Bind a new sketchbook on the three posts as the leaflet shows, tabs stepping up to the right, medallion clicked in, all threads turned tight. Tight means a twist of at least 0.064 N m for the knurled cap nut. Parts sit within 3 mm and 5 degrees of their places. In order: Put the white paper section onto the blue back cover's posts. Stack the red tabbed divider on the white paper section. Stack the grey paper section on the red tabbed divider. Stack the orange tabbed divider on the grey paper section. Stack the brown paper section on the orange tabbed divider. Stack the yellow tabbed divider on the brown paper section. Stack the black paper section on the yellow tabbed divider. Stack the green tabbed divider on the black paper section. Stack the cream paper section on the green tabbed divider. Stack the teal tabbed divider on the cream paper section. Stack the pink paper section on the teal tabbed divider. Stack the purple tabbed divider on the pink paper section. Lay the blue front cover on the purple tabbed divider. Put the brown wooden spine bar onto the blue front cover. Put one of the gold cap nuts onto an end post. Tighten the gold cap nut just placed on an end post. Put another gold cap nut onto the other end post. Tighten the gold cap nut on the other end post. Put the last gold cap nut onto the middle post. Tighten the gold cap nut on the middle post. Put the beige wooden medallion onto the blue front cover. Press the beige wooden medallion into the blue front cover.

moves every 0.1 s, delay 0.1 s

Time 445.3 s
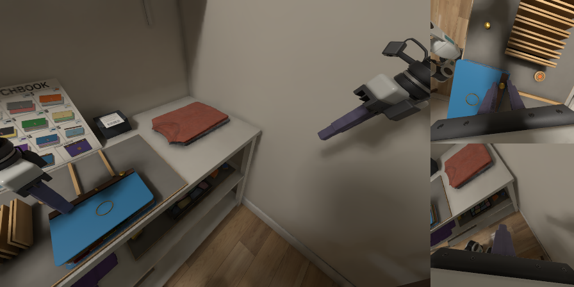C541 R578565332465589528594531517000e634531251 L398595293500600500404500526028e364546229

L500499499500450500500
L500499499500446500500
L500500500500445500500
L500500500500445500500
L500500500500445500500e499496498
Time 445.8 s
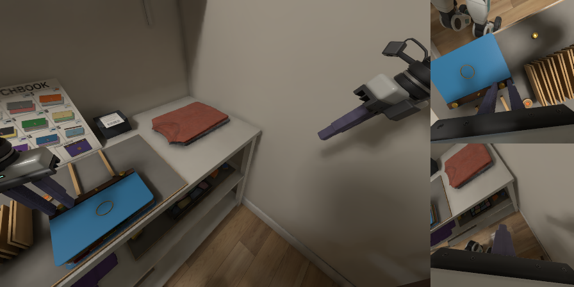C541 R578565332465589528594531517000e634531251 L398595293500600500425500433028e364546229

L500500500500445500500
L500500500500445500500
L500500500500445500500
L500500500500444500500
L500500500500444500500
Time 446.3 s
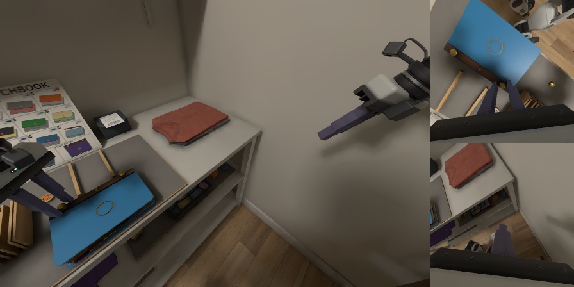C541 R577565332465589528594531517000e634531251 L398595293500600500521500402028e364545228

L500500500500445500500
L500500500500445500500
L500500500499445500500
L500500500499445500500
L500500500500445500500
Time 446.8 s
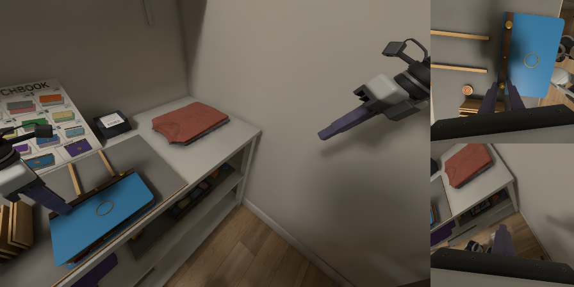C541 R578565332465589528594531517000e634531251 L398595293500600500595500469028e364545229

L500500500500445500500
L500500500500445500500
L500500500500445500500
L500500500501445500500
L500500500501445500500
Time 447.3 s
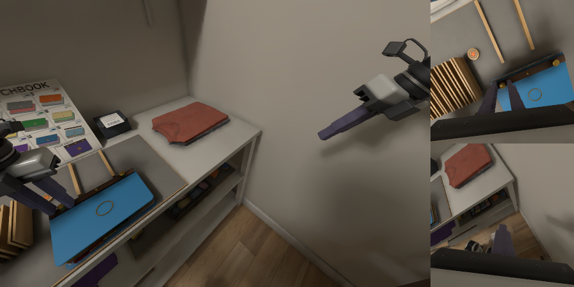C541 R578565332465589528594531517000e634531251 L398595293499600500575500566028e364546229

L500500500500445499500
L500500500500445499500e500498500
L501500500500445500500
L500500500500445500500
L500500500500445500500
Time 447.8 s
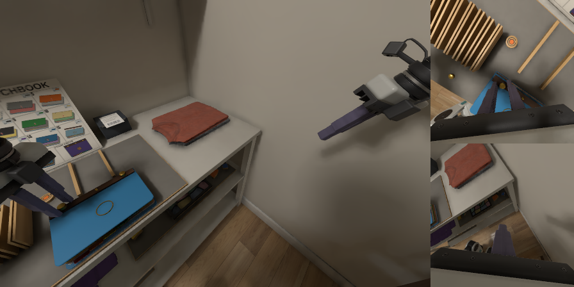C541 R578565332465589528594531517000e634531251 L398595293500600500480500598028e364545229

L500500500500445500500
L500500500500457500500
L500500500501479500500
hold
hold
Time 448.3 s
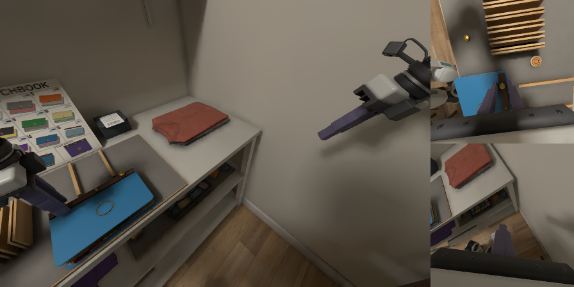C541 R578565332465589528594531517000e634531251 L398595293500600500428500569028e364545228

L500500500500501500472
hold
hold
hold
hold
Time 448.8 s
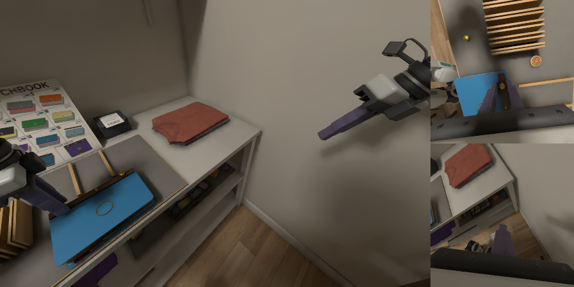C541 R577565332465589528594531517000e634531251 L398595293500600500429500570016e364545228

hold
L500500500500504500500
L500500500499523500500
L500500500499543500500
L500500500500553500500
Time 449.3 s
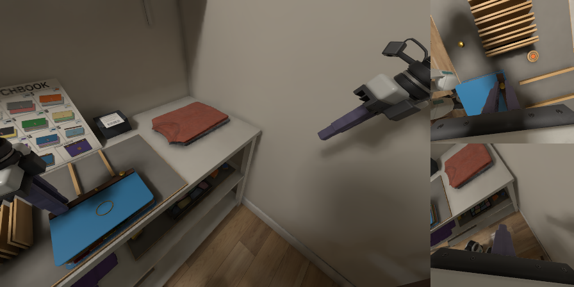C541 R578565332465589528594531517000e634531251 L398595293500600500456500590016e364546229

L500500500500555500500
L500500500500555500500e500498500
L500500500500555500500
L500500500500555500500
L500500499499555500500
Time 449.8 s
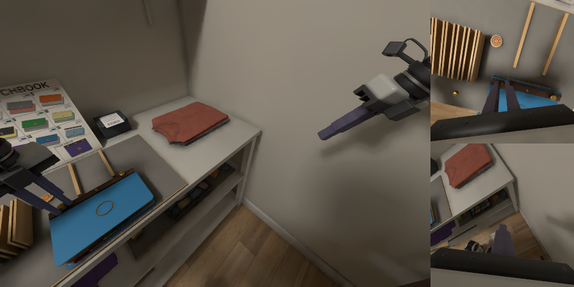C541 R578565332465589528594531517000e634531251 L398595293500600500555500583016e364545228

L500500499500555500500
L500500499500556500500
L500500499500556501500
L500500500500555501500
L500500500500555500500
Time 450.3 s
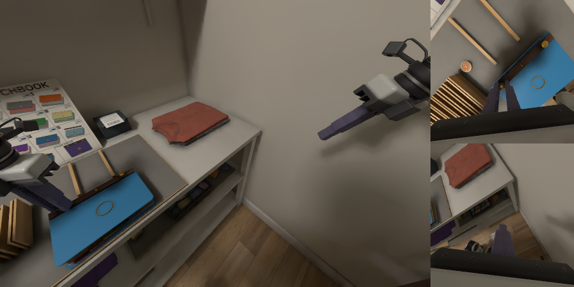C541 R578565332465589528594531517000e634531251 L398595293500600500600500494016e364545228

L500500500500555500500
L500500500500555501500e499497499
L499500500500555501500
L499500500500555500500
L499500500500555501500
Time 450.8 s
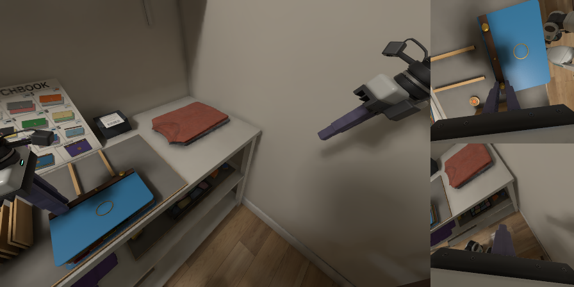C541 R577565332465589528594531517000e634531251 L398595293501600500545500411016e364545228

L499500500500555501500
L499500500500555500500
L499500500500555500500
L499500500501555500500
L499500500500555500500
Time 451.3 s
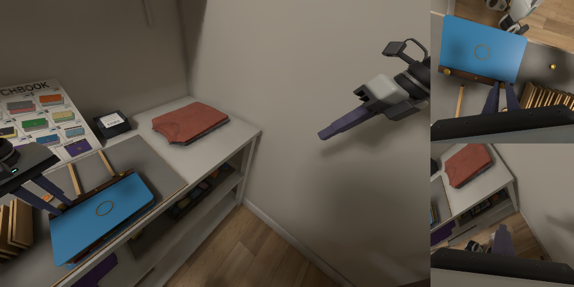C541 R577565332465589528594531517000e634531251 L398595293500600500445500416016e364545228

L499500500500555500500
L500500500500555500500
L500500500501555500500
L500500500500555500500
L500500500500552500500
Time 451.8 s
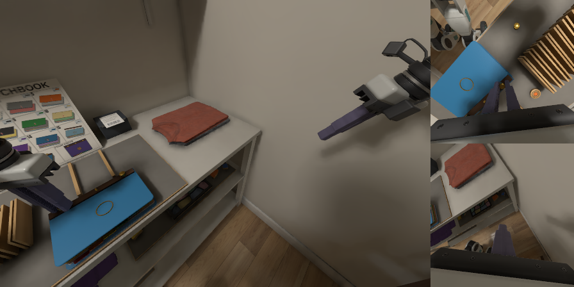C541 R578565332465589528594531517000e634531251 L398595293500600500400500505016e364545229

L500500500500532500500
L500500500500511500500
L500500500500502500500
hold
L500500500500500500511
hold
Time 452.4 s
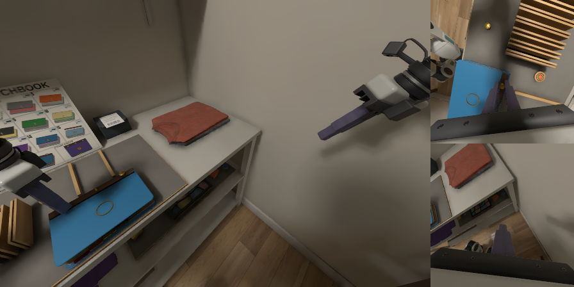C541 R578565332465589528594531517000e634531251 L398595293500600500406500534016e364545228

hold
hold
hold
hold
L500500500500496500500
L500500500500477500500
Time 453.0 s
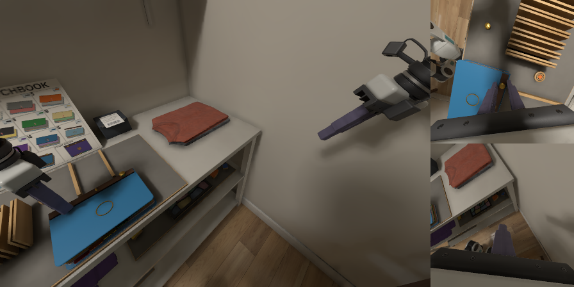C541 R578565332465589528594531517000e634531251 L398595293500600500406500533027e364545229

L500500500500456500500
L500500500500447500500
L500500500500445500500
L500500500500445500500e499497498
L500500500500445500500
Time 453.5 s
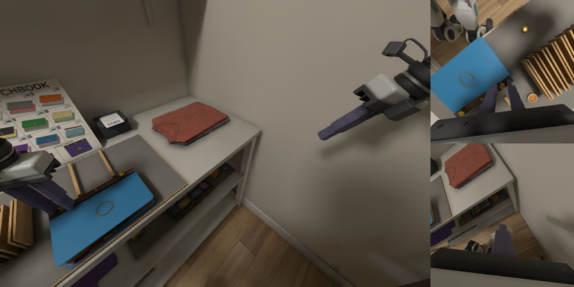C541 R578565332465589528594531517000e634531251 L398595293500600500413500450027e364545228

L500500500500445500500
L500500500500445500500
L500500500500445500500
L500500500500444500500
L500500500500444500500
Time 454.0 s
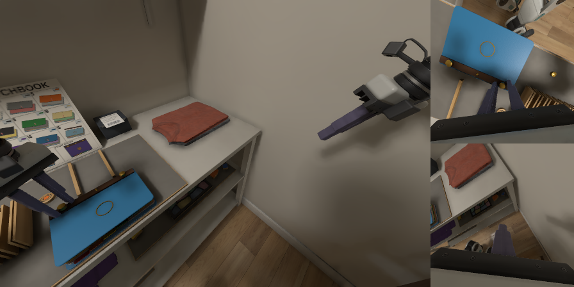C541 R577565332465589528594531517000e634531251 L398595293500600500499500400027e364545228

L500500500500445500500
L500500500500445500500
L500500500500445500500
L500500500499445500500
L500500500500445499500
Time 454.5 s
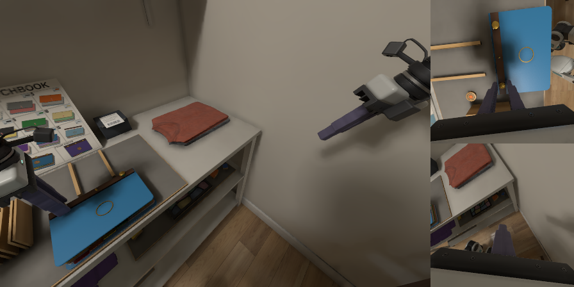C541 R578565332465589528594531517000e634531251 L398595293500600500586500450027e364546229

L500500500500445500500
L500500500500445500500
L500500501500445500500e499498499
L500500500500445500500
L500500500500445500500
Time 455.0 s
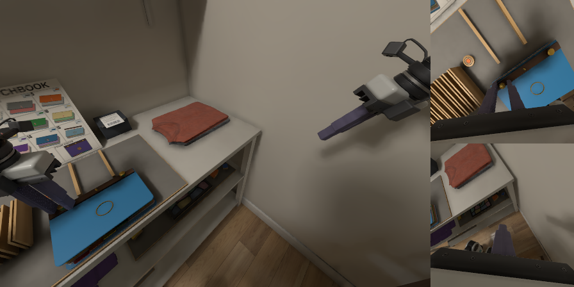C541 R578565332465589528594531517000e634531251 L398595293499600500587500549027e364545229

L500500500500445499500
L500500500500445499500
L500500500500445500500
L500500500500445500500
L500500500500445500500
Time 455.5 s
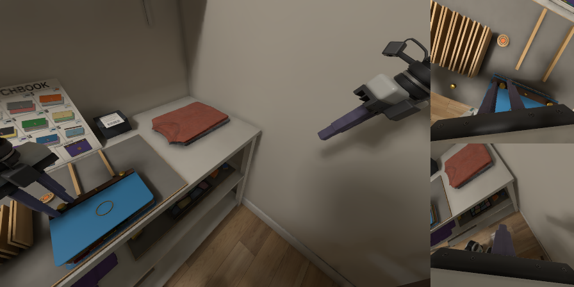C541 R578565332465589528594531517000e634531251 L398595293500600500501500600027e364545229

L500500500500445500500
L500500500500449500500
L500500500501468500500
hold
L500500500500498500500
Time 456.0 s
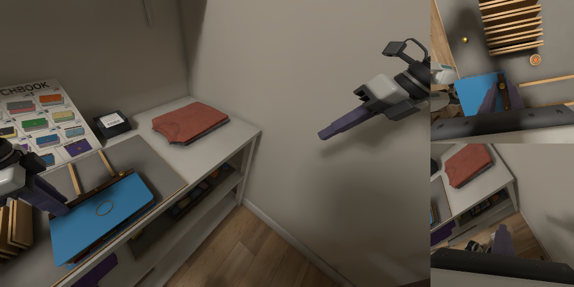C541 R577565332465589528594531517000e634531251 L398595293500600500429500570027e364545228

hold
hold
L500500500500501500473
hold
hold
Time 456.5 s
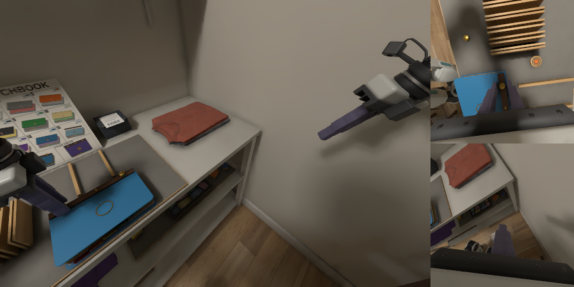C541 R578565332465589528594531517000e634531251 L398595293500600500429500570027e364545228

hold
hold
L500500500
L500500500500503500500
L500500500500523500500
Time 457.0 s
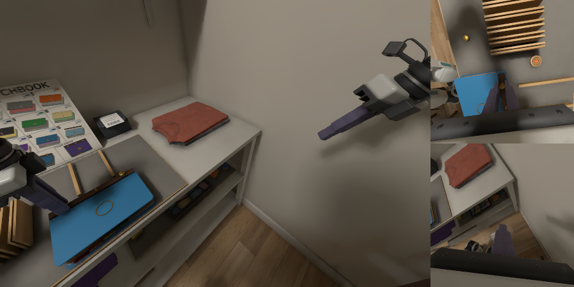C541 R578565332465589528594531517000e634531251 L398595293500600500429500570016e364545228

L500500500500544500500
L500500500500553500500
L500500500500555500500
L500500500500555500500e500498500
L500500500500555500500
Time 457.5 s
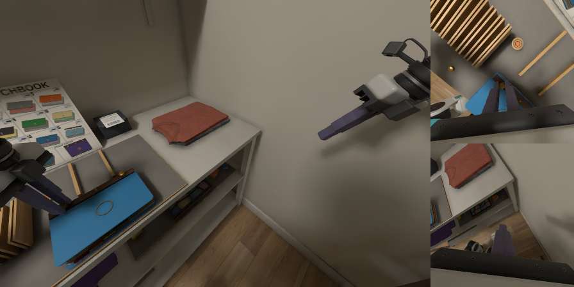C541 R578565332465589528594531517000e634531251 L398595293500600500507500600016e364545228

L500500500500555500500
L500500500500555500500
L500500500500555500500
L500500500500555501500
L500500500500555500500
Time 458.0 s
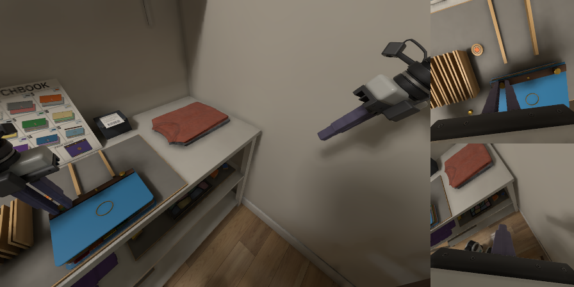C541 R578565332465589528594531517000e634531251 L398595293500600500589500545016e364546229

L500500500500555500500
L500500500500556500500
L500500500500556500500
L500500500500555500500
L500500500500555500500
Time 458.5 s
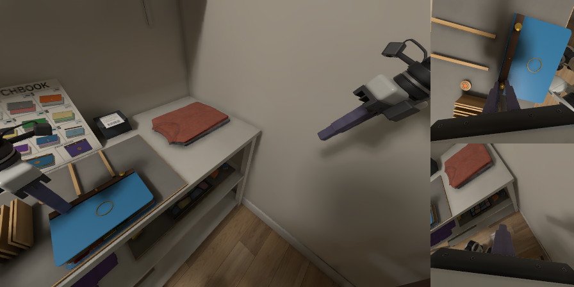C541 R578565332465589528594531517000e634531251 L398595293500600500583500445016e364546229

L500500500500555500500e499495499
L500500500500555500500
L500500500500555500500
L500500500500555500500
L500500500500555500500
